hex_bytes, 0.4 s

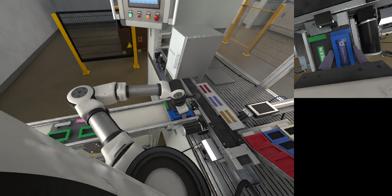R 204 517 330, 37 93 8, 22 0 -98, 61. Base. Head 22 50. Camera 553, 0 77 64, 100 0 0

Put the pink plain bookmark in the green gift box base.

81A80173C80080080071E800800800800800
